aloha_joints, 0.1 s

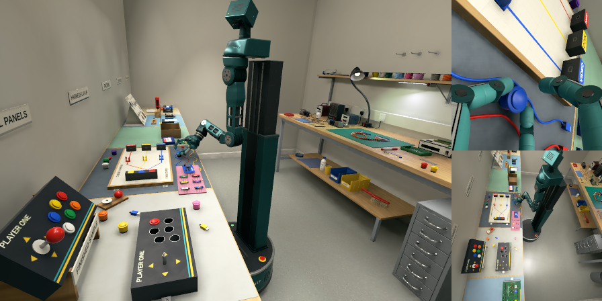R joints 77 -9 112 46 -103 10, 308 -278 41, 68 -45 -58, -23 -88 41, 38, tips 0 -28 152, 22 13 153, -24 14 152. Torso joints 738. Base. Camera 743 1122 553, -46 -82 -33, -88 48 4
[1.348, -0.160, 1.949, 0.810, -1.793, 0.168, 0.25, 0.000, -0.028, 0.152, 0.022, 0.013, 0.153, -0.024, 0.014, 0.152, 0.738, 0.000, 0.000, 0.000]

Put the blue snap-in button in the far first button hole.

[1.348, -0.160, 1.950, 0.810, -1.793, 0.169, 0.12, 0.000, -0.018, 0.149, 0.012, 0.007, 0.147, -0.013, 0.007, 0.148, 0.738, 0.000, 0.000, 0.000]
